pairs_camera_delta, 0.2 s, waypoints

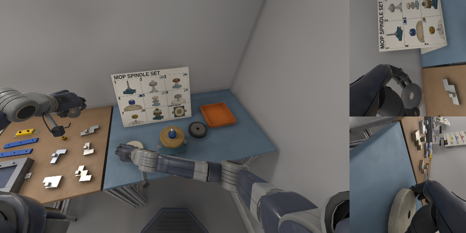R -216 179 668, -6 -1 100, -100 6 -6, 96, tips 14 -17 121, 21 110 122, 4 106 125, -12 104 121, -27 98 106. L -436 -23 555, -54 28 79, -57 57 -59, 48, tips 15 -16 125, 23 -79 126, 6 -78 125, -10 -43 56, -22 -42 51. Base. Head 0 49. Camera 636, 0 -66 -75

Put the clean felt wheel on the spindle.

R: position x=+1 y=+0 z=+1 rotation rx=+0.0 ry=+0.0 rz=+0.1 grip=-50 thumb thumb_x=+2 thumb_y=+49 thumb_z=+2 index index_x=-1 index_y=-26 index_z=+5 middle middle_x=+0 middle_y=-8 middle_z=+0 ring ring_x=+0 ring_y=+1 ring_z=+0 little little_x=-1 little_y=+4 little_z=-2 | L: position x=+0 y=+0 z=+0 grip=-15 thumb thumb_x=+0 thumb_y=-22 thumb_z=-4 index index_x=-1 index_y=+9 index_z=-1 middle middle_x=+0 middle_y=+12 middle_z=-3 ring ring_x=+0 ring_y=+0 ring_z=+0 little little_x=+1 little_y=+1 little_z=+0 | base forward=+0 left=-1 turn_left=+0.0 | head pan=-0.1 tilt=+0.0
